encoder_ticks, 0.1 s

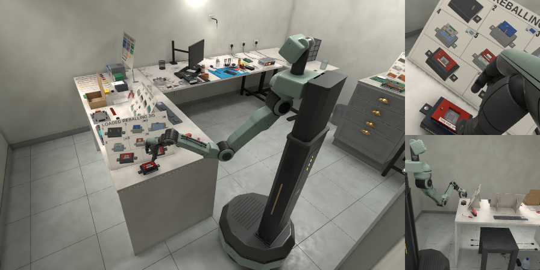R joints -60 38 84 -35 -90 60, 536 555 115, 15 19 -97, 98 -12 13, 36, tips 20 18 149, 19 94 150, 8 53 89, -13 48 80. Torso joints 503. Base. Camera -406 1074 1019, 57 -58 -58, -69 -72 4
1371,2479,3005,1649,1019,2726,36,20,18,149,19,94,150,8,53,89,-13,48,80,503,0,0,2048

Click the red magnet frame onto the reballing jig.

1368,2410,3125,1645,1077,2712,36,20,18,149,19,94,150,8,53,89,-13,49,79,503,0,0,2048
